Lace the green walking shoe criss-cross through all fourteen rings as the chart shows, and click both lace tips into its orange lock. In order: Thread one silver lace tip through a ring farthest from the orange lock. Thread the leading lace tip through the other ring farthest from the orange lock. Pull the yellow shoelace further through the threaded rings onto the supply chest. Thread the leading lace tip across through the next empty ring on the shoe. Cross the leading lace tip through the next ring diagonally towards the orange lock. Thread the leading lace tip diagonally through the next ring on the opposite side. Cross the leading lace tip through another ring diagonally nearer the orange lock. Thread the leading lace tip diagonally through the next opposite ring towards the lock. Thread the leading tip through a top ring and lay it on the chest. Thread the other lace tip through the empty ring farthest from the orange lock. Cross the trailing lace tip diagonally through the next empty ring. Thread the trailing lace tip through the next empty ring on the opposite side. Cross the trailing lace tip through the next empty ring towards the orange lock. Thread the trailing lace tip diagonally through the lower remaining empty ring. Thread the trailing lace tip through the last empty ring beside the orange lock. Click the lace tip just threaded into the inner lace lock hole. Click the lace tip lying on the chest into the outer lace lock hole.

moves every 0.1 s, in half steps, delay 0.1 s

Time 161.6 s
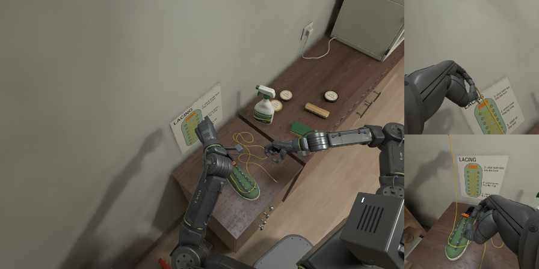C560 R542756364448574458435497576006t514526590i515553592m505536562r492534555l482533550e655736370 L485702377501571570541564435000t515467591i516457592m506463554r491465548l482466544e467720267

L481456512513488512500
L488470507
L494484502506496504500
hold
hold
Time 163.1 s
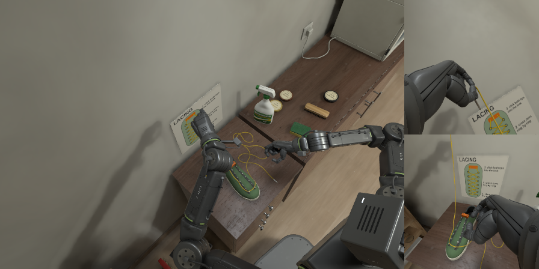C560 R542756363448574458435497576006t514526590i515553592m505536562r492534555l482533550e655736370 L481695379492566575541571442000t515467591i516457592m506463554r491465548l482466544e469719271

hold
hold
hold
hold
hold
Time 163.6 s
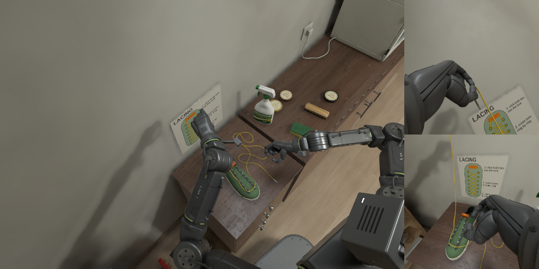C560 R542756363448574458435497576006t514526590i515553592m505536562r492534555l482533550e655736370 L481695379492566575541571442000t515467591i516457592m506463554r491465548l482466544e469719271

hold
hold
hold
hold
hold
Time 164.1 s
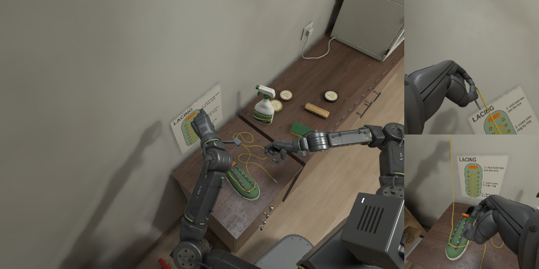C560 R542756363448574458435497576006t514526590i515553592m505536562r492534555l482533550e655736370 L481695379492566575541571442000t515467591i516457592m506463554r491465548l482466544e469719271

hold
hold
hold
hold
hold
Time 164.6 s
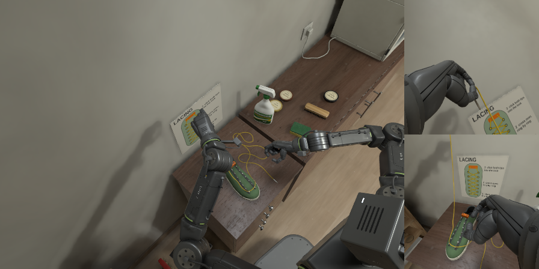C560 R542756363448574458435497576006t514526590i515553592m505536562r492534555l482533550e655736370 L481695379492566575541571442000t515467591i516457592m506463554r491465548l482466544e469719271

hold
L491500482
L481502462e486496465
Re500498500 L463506433500502500500
L449510408499504503500
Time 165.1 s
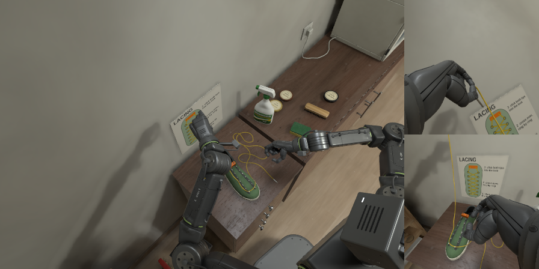C560 R542756364448574458435497576006t514526590i515553592m505536562r492534555l482533550e655736370 L480695377492566575541571442000t515467591i516457592m506463554r491465548l482466544e468719268

L440510390499506503500
L434514382
L434514380498506501500
L434514380498506501500
L437510383499504503500
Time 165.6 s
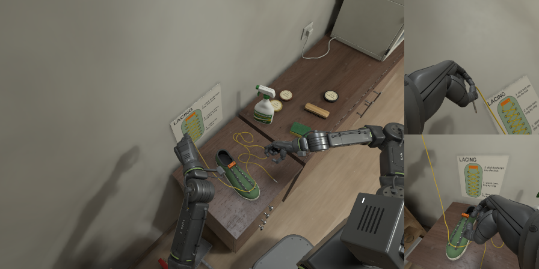C560 R542756363448574458435497576006t514526590i515553592m505536562r492534555l482533550e655736369 L465698353494566575538571441000t515467591i516457592m506463554r491465548l482466544e463719239

L442502390499500503500
L447496398500496504500
L454490409500492504500
L462488420500490506500
L469486431498488507500
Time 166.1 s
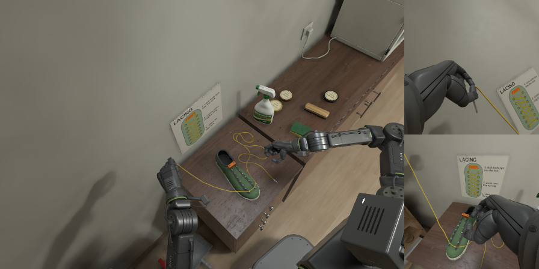C560 R542756363448574458435496576006t514526590i515553592m505536562r492534555l482533550e655736369 L455698335491566575537572441000t515467591i516457592m506463554r491465548l482466544e465717221

L473484436498488507500
L474482439500488506500
L478482444500488506500
L481484452500490506500
L487490466
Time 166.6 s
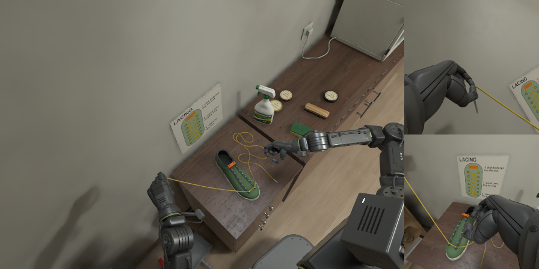C560 R542756363448574458435496576006t514526590i515553592m505536562r492534555l482533550e655736369 L448695321481565574539574445000t515467591i516457592m506463554r491465548l482466544e470713207

hold
L500498494500498500500
hold
hold
hold
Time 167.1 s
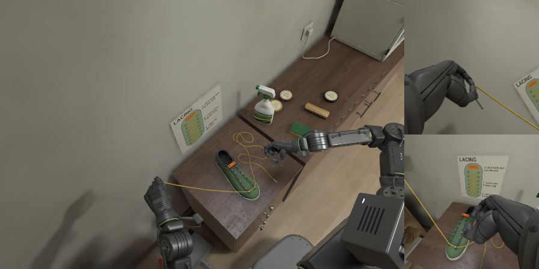C560 R542756363448575458435497576006t514526590i515553592m505536562r492534555l482533550e655736370 L447695319479565573539574446000t515467591i516457592m506463554r491465548l482466544e471713205

hold
hold
hold
hold
hold
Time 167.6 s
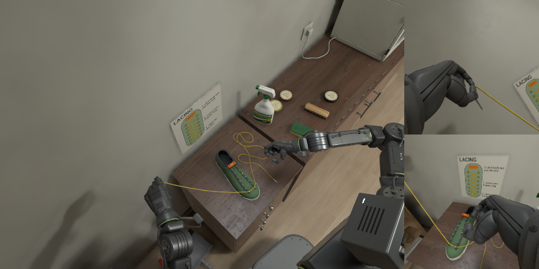C560 R542756363448575458435497576006t514526590i515553592m505536562r492534555l482533550e655736370 L447695319479565573539574446000t515467591i516457592m506463554r491465548l482466544e471713205

hold
hold
hold
hold
L499480492506502504500
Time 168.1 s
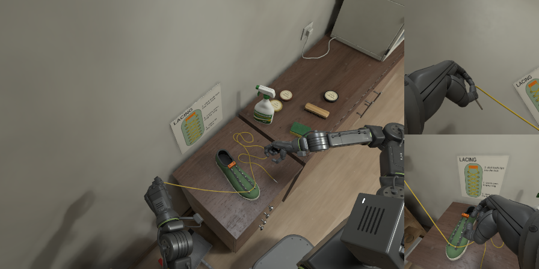C560 R542756363448575458435497576006t514526590i515553592m505536562r492534555l482533550e655736370 L447695319479565573539574446000t515467591i516457592m506463554r491465548l482466544e471713205

L497460486512502508500
L491434478518502514500
L488414470524504517500
L485400467529504519500
L484394465531504520500
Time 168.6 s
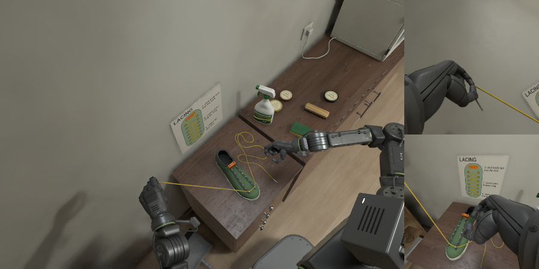C560 R542756363448575458435496576006t514526590i515553592m505536562r492534555l482533550e655736369 L445682316476553581531583454000t515467591i516457592m506463554r491465548l482466544e472712203

L484392463532504522500
L484392463532504522500
L484392463532506522500
L482396466531506520500
L486408469526504518500
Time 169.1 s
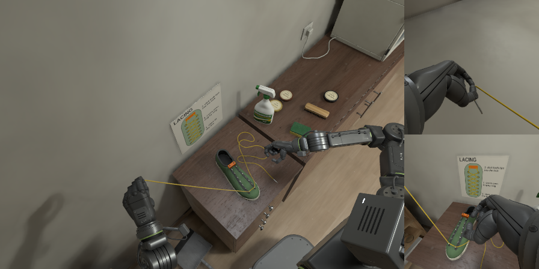C560 R542756363448575458435496576006t514526590i515553592m505536562r492534555l482533550e655736370 L441662310473533590519594471000t515467591i516457592m506463554r491465548l482466544e472711203

L488426475521502515500
L493452483514500509500
hold
hold
hold
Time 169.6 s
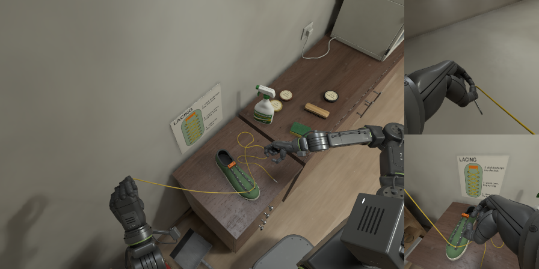C560 R542756363448575458435497576006t514526590i515553592m505536562r492534555l482533550e655736370 L439650306472520594511598482000t515466591i516457592m506463554r491465548l482466544e471711206

hold
hold
hold
hold
L506500500
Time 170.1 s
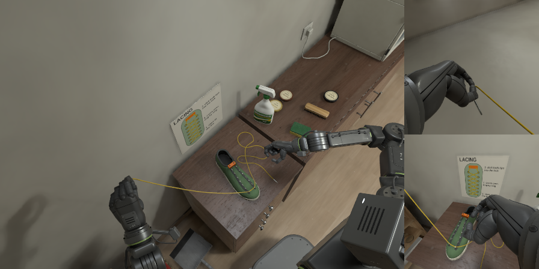C560 R542756363448575458435497576006t514526590i515553592m505536562r492534555l482533550e655736370 L439650306472520594511598483000t515466591i516457592m506463554r491465548l482466544e470711206

hold
hold
hold
hold
hold
